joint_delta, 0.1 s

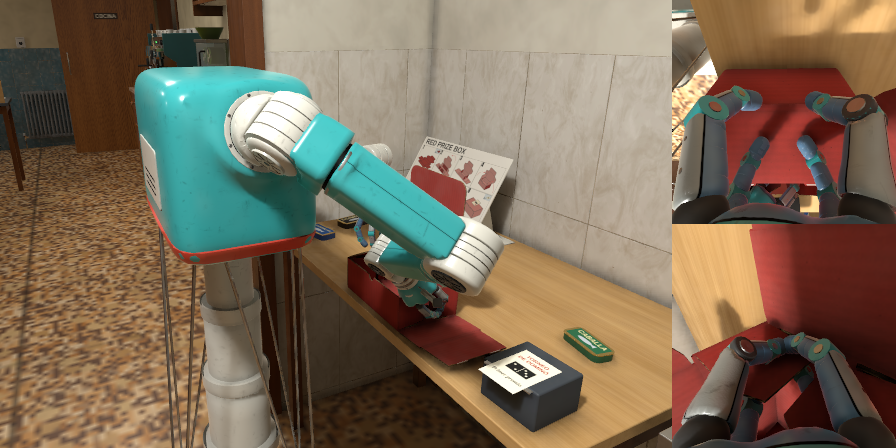R joints 46 38 -89 109 3 -73 -32, 425 -145 29, 67 4 -74, -53 73 -43, 0, tips 0 -5 121, 6 0 123, 0 8 122, -8 0 122. L joints 48 28 -56 100 59 -91 -67, 404 84 109, -1 -15 -99, 72 69 -11, 49, tips 0 33 123, 34 0 123, 0 -29 122, -27 0 122. Torso joints 528. Base. Camera -232 -997 607, 41 85 -34, 90 -43 -1

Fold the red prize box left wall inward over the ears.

R483492488485445499520499t500525479i462500461m500465465r535500466 L466504506485496562465494t500495500i495500500m500503501r503500501 B500500500
